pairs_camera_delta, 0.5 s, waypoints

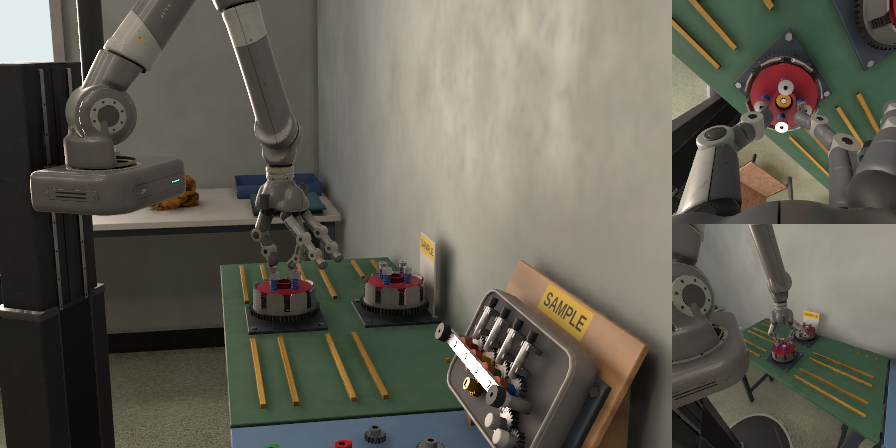R -116 75 1740, 2 98 22, 84 11 -54, 27, tips 0 -27 176, 30 124 157, 0 24 178, -30 125 157. Base. Camera 594, -1 -98 -22

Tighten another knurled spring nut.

position x=-12 y=+4 z=-15 rotation rx=-0.8 ry=-65.1 rz=-14.1 grip=-1 thumb thumb_x=+0 thumb_y=+0 thumb_z=+0 index index_x=+0 index_y=+0 index_z=+0 middle middle_x=+0 middle_y=+0 middle_z=+0 ring ring_x=+0 ring_y=+0 ring_z=-1
